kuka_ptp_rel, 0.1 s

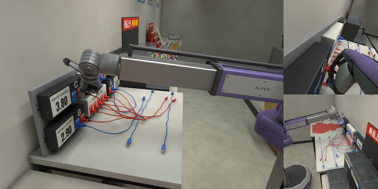R joints 13 96 291 -39 -81 112, 848 -305 1022, 42 -14 -90, -41 -91 -5, 0, tips 15 38 104, 19 57 103, 7 32 70, -8 29 64, -17 31 57. Torso joints 618. Base. Camera 758 489 1354, -19 -90 -39, -98 20 2

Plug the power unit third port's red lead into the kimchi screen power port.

PTP_REL {A1 -0.01, A2 -0.06, A3 1.7, A4 -0.01, A5 0.04, A6 0.05}
